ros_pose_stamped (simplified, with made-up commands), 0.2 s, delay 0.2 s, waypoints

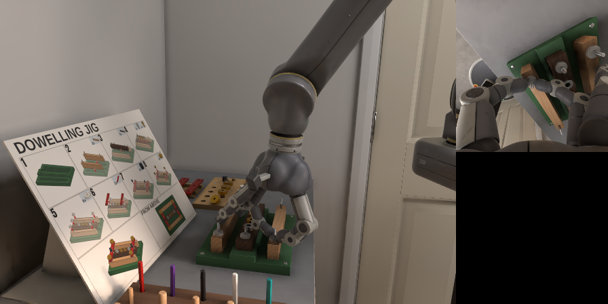R 514 19 916, 5 -6 -100, 60 -80 8, 11, tips 0 -19 158, 30 113 166, 0 15 160, -30 113 166. Base. Camera 743 673 1243, -20 -95 -23, -98 20 2
pose: {position: {x: 0.5140, y: 0.0190, z: 0.9164}, orientation: {x: 0.949, y: 0.314, z: 0.012, w: 0.035}}
gripper: {position: 0.0111}
thumb: {thumb_x: 0.0000, thumb_y: -0.0195, thumb_z: 0.1578}
index: {index_x: 0.0303, index_y: 0.1135, index_z: 0.1660}
middle: {middle_x: 0.0000, middle_y: 0.0149, middle_z: 0.1601}
ring: {ring_x: -0.0303, ring_y: 0.1130, ring_z: 0.1657}
base: {forward: 0.0000, left: 0.0000, turn_left: 0.000}

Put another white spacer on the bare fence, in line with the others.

pose: {position: {x: 0.5146, y: 0.0186, z: 0.9162}, orientation: {x: 0.949, y: 0.314, z: 0.013, w: 0.035}}
gripper: {position: 0.0193}
thumb: {thumb_x: 0.0000, thumb_y: -0.0225, thumb_z: 0.1578}
index: {index_x: 0.0303, index_y: 0.1145, index_z: 0.1650}
middle: {middle_x: 0.0000, middle_y: 0.0209, middle_z: 0.1602}
ring: {ring_x: -0.0303, ring_y: 0.1131, ring_z: 0.1656}
base: {forward: 0.0002, left: 0.0000, turn_left: 0.000}
